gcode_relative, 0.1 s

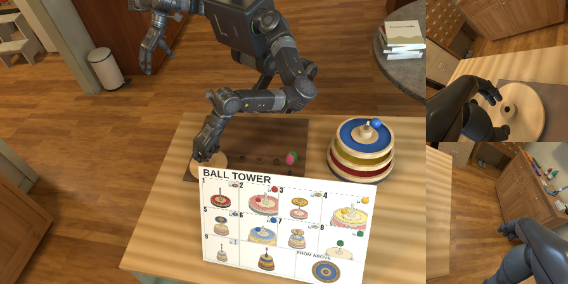R 502 38 261, 0 0 -100, 100 0 0, 96, tips 15 -12 123, 21 106 124, 4 106 125, -13 107 122, -28 104 102. L 597 380 69, 0 0 -100, -98 21 0, 42, tips 15 -18 124, 24 -75 125, 6 -75 125, -10 -40 66, -21 -39 59. Base. Camera 933 1018 885, -34 -60 -73, -74 65 -19

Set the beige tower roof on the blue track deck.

T2 G91 G1 X1.8 Y-1.0 Z-0.4 A0.4 B-0.3 C-0.4 S42.5
